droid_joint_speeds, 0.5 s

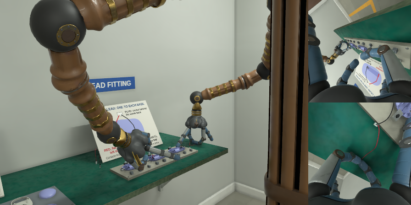R joints 64 51 -114 92 50 -71 49, 572 -274 851, 1 5 -100, 99 -12 0, 0, tips 0 -8 163, 144 0 160, 0 9 163, -140 0 163. L joints 78 72 -146 105 -16 17 52, 453 204 948, 24 -80 -55, -16 52 -84, 12, tips 0 16 163, 146 -1 158, 0 -16 163, -146 0 158. Torso joints 598. Base. Camera -320 846 1302, 74 -66 -13, -67 -74 -4

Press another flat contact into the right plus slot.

[0.01, 0.01, 0.01, 0.03, 0.00, -0.02, 0.01, 1.00, 0.000, 0.000, 0.000, -0.006, 0.000, 0.004, 0.000, 0.000, 0.000, 0.008, 0.000, 0.007, 0.00, 0.00, 0.00, 0.00, 0.00, 0.00, 0.00, 0.94, 0.000, 0.000, 0.000, 0.000, 0.000, 0.000, 0.000, 0.000, 0.000, 0.000, 0.000, 0.000, 0.000, 0.000, 0.000, 0.000]
